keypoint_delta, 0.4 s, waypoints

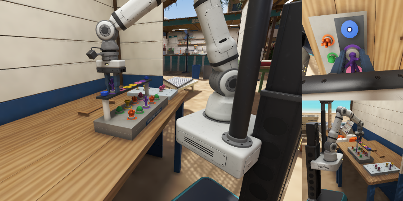R -162 148 617, 0 100 0, -91 0 40, 29. Base. Camera 314, -1 31 95, 100 2 0

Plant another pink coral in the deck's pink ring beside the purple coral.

R500500500513499494487499506
